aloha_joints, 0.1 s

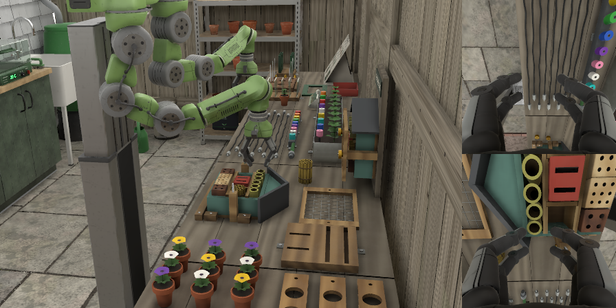R joints -27 -21 70 60 127 139 -26, 428 -14 121, 0 1 -100, -100 0 0, 38, tips 19 -27 146, 18 26 147, -18 27 146, -18 -26 147. L joints 60 -13 88 38 120 148 -121, 297 568 207, 0 0 -100, 100 -2 0, 56, tips 18 36 146, 18 -36 146, -18 -36 146, -18 36 146. Torso joints 811. Base. Camera 660 -1654 771, -18 92 -35, 98 19 -3
[1.044, -0.234, 1.542, 0.660, 2.087, 2.592, -2.117, 0.45, 0.018, 0.036, 0.146, 0.018, -0.036, 0.146, -0.018, -0.036, 0.146, -0.018, 0.036, 0.146, -0.477, -0.368, 1.225, 1.046, 2.219, 2.434, -0.450, 0.30, 0.019, -0.027, 0.146, 0.018, 0.026, 0.147, -0.018, 0.027, 0.146, -0.018, -0.026, 0.147, 0.811, 0.000, 0.000, 0.000]

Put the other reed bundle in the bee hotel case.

[1.043, -0.234, 1.542, 0.660, 2.088, 2.591, -2.116, 0.45, 0.018, 0.036, 0.146, 0.018, -0.036, 0.146, -0.018, -0.036, 0.146, -0.018, 0.036, 0.146, -0.475, -0.369, 1.250, 1.033, 2.200, 2.459, -0.470, 0.30, 0.019, -0.027, 0.147, 0.018, 0.027, 0.147, -0.018, 0.027, 0.147, -0.018, -0.027, 0.147, 0.811, 0.000, 0.000, 0.000]
